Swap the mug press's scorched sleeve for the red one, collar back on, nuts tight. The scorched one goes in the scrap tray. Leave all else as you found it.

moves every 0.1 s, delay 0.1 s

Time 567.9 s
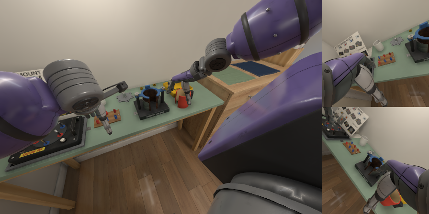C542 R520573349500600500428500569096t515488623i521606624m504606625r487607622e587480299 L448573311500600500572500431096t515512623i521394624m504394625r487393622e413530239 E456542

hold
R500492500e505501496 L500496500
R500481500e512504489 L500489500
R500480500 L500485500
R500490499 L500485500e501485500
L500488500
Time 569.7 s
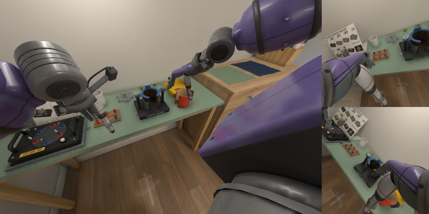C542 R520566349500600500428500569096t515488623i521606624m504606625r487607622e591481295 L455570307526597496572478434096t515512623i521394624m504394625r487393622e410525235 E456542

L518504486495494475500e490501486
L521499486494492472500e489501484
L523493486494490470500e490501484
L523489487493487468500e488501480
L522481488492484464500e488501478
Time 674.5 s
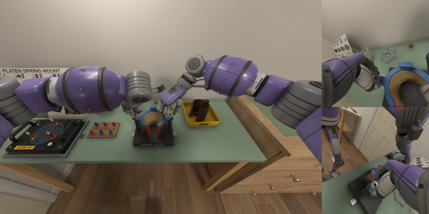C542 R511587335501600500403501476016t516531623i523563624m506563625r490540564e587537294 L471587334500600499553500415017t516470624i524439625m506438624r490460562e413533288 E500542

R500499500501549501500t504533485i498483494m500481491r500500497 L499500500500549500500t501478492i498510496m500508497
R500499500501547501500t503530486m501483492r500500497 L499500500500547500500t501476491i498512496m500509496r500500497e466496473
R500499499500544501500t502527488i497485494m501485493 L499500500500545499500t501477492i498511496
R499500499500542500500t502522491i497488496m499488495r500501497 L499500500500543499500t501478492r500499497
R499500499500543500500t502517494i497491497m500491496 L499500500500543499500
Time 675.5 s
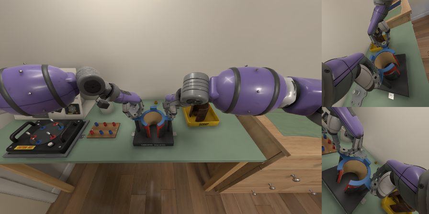C542 R511587335500600500481500598017t515531624i524563625m506562625r490542557e590533293 L471587334499600500413499451017t516469624i524438625m506437624r490458556e396532273 E500542

R500500501500549500500t502517494r500501499 L500500501500549500500t499483494
R500500500499553500500t501511497i498495499m500494498e454502520 L500500501500553499500t499489497i499506498m500505498
R500500500499555500500t500502500i499500500m501500500r500499500e451487518 L500500501499555499500t500498500i500501500m500501500
R500500500500538499500t500499500i500501500m501501500r500499501e464470511 L500500501499539499500t500501500i500499500m500499500r500500501
R501500500501497499500t500499500i500502500m500502500e497473500 L500500500500498500500t500501500i500498500m500499500
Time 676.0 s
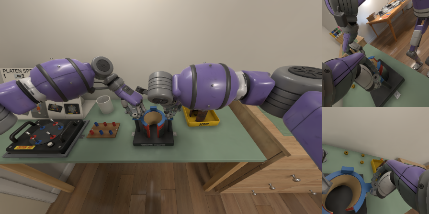C542 R511587335499600500563501578019t514529624i524564625m506563625r490542556e569528301 L471587334501600500406501535019t516471624i524436626m506436625r490457555e409538285 E500542

R501500500500461500500t501498500i500502500m500502500e530489490 L500500500500461501500t500502500i500498500m500498500
R500500499500447500500t501499500i500503500m500503500 L500500499500447501500t500502500i500498500m500497500
R500499500500446500500t500496500i500504500m500506500r500499503 L500499500500446500500t500504500i499495500m500495500r500501503
R500499500500450500500m500505500r500499505e539498480 L501499500501451499500t499504500i499495499r500502506
R500499500500453501500i500503500r500499506 L501499500501455499500i500497499m500498500r500502507
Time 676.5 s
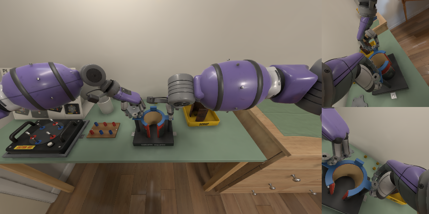C542 R511587335501600499486501599028t515525624i524568625m506569625r490541559e588525294 L471587334499600500411499454029t516474624i523431626m506431625r490458559e396534273 E500542

R500499500500456501500r500499506 L501500500500457499500r500501505e495500494
R501501500500457501500 L500501500500457499500r500501504
R501500501500458501500r500500503 L500500501500458500500
R500499501500459501500 L500498501501459500500r500500502
R500499501501460501500 L500499501501459500500
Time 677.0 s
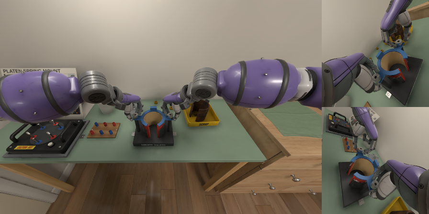C542 R511587335501600499420502560031t515524624i524570625m506570625r490540566e597525289 L471587334499600500468500405031t515476624i524430625m506430625r490460565e397535274 E500542

R500499501501460501500 L500500501500460500500
R500500501500457500500e489530508 L500500501500457500500e527502524
R499500500500452500500t500501500m500499500 L500501501500452500500t500499500
R500501500500448500500t500505500i499496500m500495500 L500501501500448500500t500496500i500504500m500504500e542504529
R500500500500446500500 L501500500499446501500e544494528
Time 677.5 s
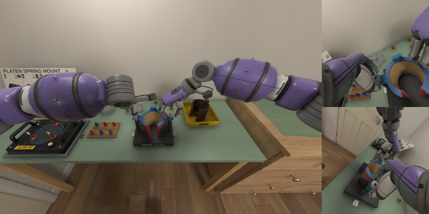C542 R511587335501600500402501481029t515525624i524569625m506569625r490540566e588536294 L471587334501600500549500413029t515475624i524431625m506431625r490460566e411538286 E500542

R499500499500460501500t500505500m500495500 L500500499499461501500t500496500e534488520
R499500499500482500500t500504500i500496500m500496500 L500499500500482501500t500499500i500504500m500504500
Rt500499500i500496500 Lt500501500m500504501
R500499500500501499500t500510497i500497499m500495498r500500499 L500500500499501501500i500504501
R500500501500517500500t502526490i499491496m500489494r500500497 L500501500499517500500t501491498i499501499m500501499e488490494
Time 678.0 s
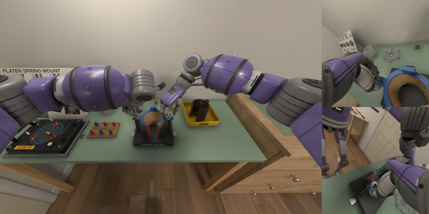C542 R511586335500600500415500448020t515528625i523563625m506563626r490540566e580537298 L471586334500600500576500435022t515474624i524437625m506437626r490460566e420535292 E500542

R501500501500539500500t504537484i498486494m499484492 L500501500499539500500t502476493i498508497m500507496r500500497
R500500500501550500500t503533486m499485493r500500497 L500499499500550500500t502475492m500508495
R500499500500549500500t503532486i498485495m499483492r500500497 L499499499501549500500t501476491i499509497m500510495r500500497
R500499501500546500500t503530487 L499499501500546499500t501474490i499512496m499512494r500500497
R500500501500544500500t502528488i498487496m500484493r500500497e515482490 L499499501500544499500t501472489i498514495m499514494r500500497
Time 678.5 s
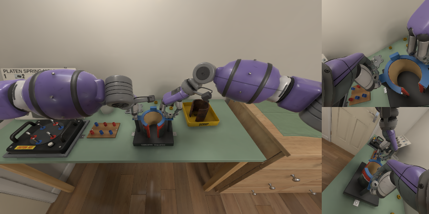C542 R511587335501600500403501524016t516532624i524562624m505563625r490540561e595534290 L471587334499600499508499400017t517469624i524437625m506437624r490460562e403532280 E500542

R500500500500541501500t502526489i497489496m500486494r500501497 L499499501500541499500t501470487i498515495
R500500500500541501500t501522492i497491497m500488495e503495498 L499499501500541500500t500472488i498513495r500500497
R500500501500541500500t501520493i498492498m500489496r500501497 L499499501500542500500t500472489i498514495m500514494
R500500501500542500500t501518494i499492498r500501498 L499499501500542499500t499476491i498512496m500513495r500499497e493496492
R501500501500542500500t501517494i499493498m500490496r500501498 L499499502500541499500t498478492i498511497m501512496
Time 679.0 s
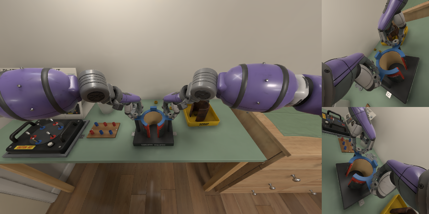C542 R511587335500600499446501584017t515531624i523563625m506564625r490542557e596530290 L471587333499600499436499423015t517468624i524438624m505437624r490459558e395531272 E500542

R501500501500543500500t501516495r500501499 L499499502500542499500t498481493i498510497m501510496r500499498
R501500501500543500500t501515495i499494498r500501499 L500499502500543499500t497484495i498509498m501508497r500499499
R501500501500548500500t501516495i499493498e464501520 L500500502500548499500t497486495i498506498m500507497e517519516
R501500501500551500500t500511497i499496499m499493498 L500500501500551500500t497490497i499504499m500505498
R501500500499555499500t500504499i499498500m500498499e452499519 L500500501500555500500t499496499i500502499m500502499
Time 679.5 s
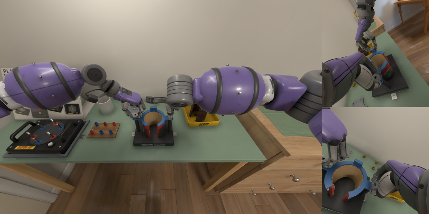C541 R511587335499600500528500596017t516531624i524563625m507563625r490543556e579532298 L471587334499600500400499496017t516469624i524437625m506436625r490458556e401537278 E500542

R501500500499551499500t500500499i500501500m500501500e454490515 L501499501500552499500t501500500i501500500m500501500
R501500500500514499500t500499500i500501500m500502500 L501499501499515499500t501501500i500499500m500499500r500501500
R501500500501473500500t500499500i500502500m500502500e522488493 L501500500499473500500t500502500i499499500m500498500
R501499499500451500500t500499500i500503500m500503500 L500500499500450501500t499502500i499498500m500497500
R501500499500446500500t499497500i500505500m500505500r500499501e545493481 L500499499500447500500t500505500i499496500m500495500r500500501e468489473
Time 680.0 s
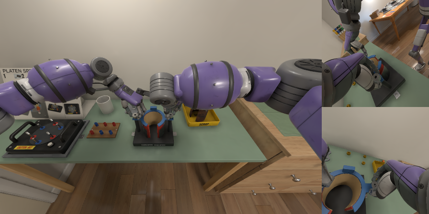C541 R511587335500600500532500595023t516527624i524565625m507566625r490543556e577528299 L471587334499600500400499498022t517472624i525435625m506434625r490459556e402537279 E500542

R500500500500449500500t499496500m500504500r500499505 L500499500500451499500t499506500i500495500r500501505
R500500500500453501500t499497500r500497507 L501500500500455499500t499504500i500497500r500500507
R500499499500456501500r500498507e530499482 L501500499500458500500r500501506
R500499499501456501500r500499505 L500500499500457500500t499500500i499500500r500500505
R500499500500455501500i500501500r500500504 L500500500500456500500
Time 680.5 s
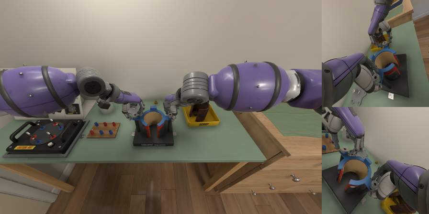C542 R511587335501600499449501586030t515524624i524569625m507570625r490540564e594526290 L471587333499600500434499425031t516477624i524430625m506430625r490460564e395532272 E500542

R500500500500456501500 L500500501500457499500
R500499501501458501500 L500499502501458499500r500500501
R500499501501461501500 L500500501501460500500
R500499501500459501500e491520507 L501500501500458501500
R500500501500454501500e484528511 L500500501500454500500
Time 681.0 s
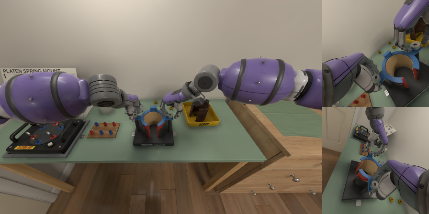C542 R511587335501600500404501527031t515524624i524570625m507570625r490540566e596530290 L471587334500600500505500400031t515477624i523430625m506430625r490460566e402534279 E500542

R500501500500450501500t500503500i500498500m500496500 L500500501500450500500t500496500i500504500m500504500
R499500500500446500500t500504500i500496500m500495500 L500501500499446501500t500495500i500505500m500505500e544501529
R499499500500451500500t500504500m500495500 L501500500499452501500i500505500m500505500e542489525
R499500499500470500500t500504500i500496500m500495500 L500499500500471501500t500496500i500505500m500505500
Rt500504500i500496500 L499500500500489501500t500498500i500501500m500501500
